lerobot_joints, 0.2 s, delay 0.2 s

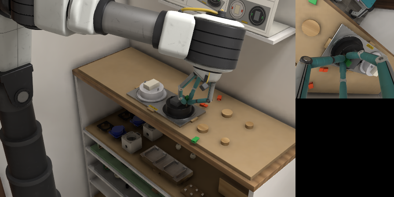R joints 80 69 -104 114 99 -53 -56, 471 -245 940, -1 45 -89, -6 89 45, 6, tips 0 -6 197, 12 3 199, -11 1 198. Torso joints 496. Base. Camera -375 -1000 1688, 56 63 -55, 74 -67 -2
{"j1.pos": 80.4, "j2.pos": 68.9, "j3.pos": -103.9, "j4.pos": 114.4, "j5.pos": 98.8, "j6.pos": -52.8, "j7.pos": -56.1, "grip.pos": 3, "thumb_x.pos": 0.0, "thumb_y.pos": -5.5, "thumb_z.pos": 196.6, "index_x.pos": 11.5, "index_y.pos": 3.2, "index_z.pos": 198.8, "middle_x.pos": -10.6, "middle_y.pos": 1.1, "middle_z.pos": 198.4, "t1.pos": 496.3, "forward.pos": 0.0, "left.pos": 0.0, "turn_left.pos": 0.0}

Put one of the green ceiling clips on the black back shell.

{"j1.pos": 79.9, "j2.pos": 68.9, "j3.pos": -103.8, "j4.pos": 113.9, "j5.pos": 99.6, "j6.pos": -52.2, "j7.pos": -57.7, "grip.pos": 0, "thumb_x.pos": 0.0, "thumb_y.pos": -5.3, "thumb_z.pos": 196.5, "index_x.pos": 0.6, "index_y.pos": 0.7, "index_z.pos": 195.1, "middle_x.pos": 0.8, "middle_y.pos": -0.4, "middle_z.pos": 194.7, "t1.pos": 496.3, "forward.pos": 0.1, "left.pos": -0.1, "turn_left.pos": 0.0}
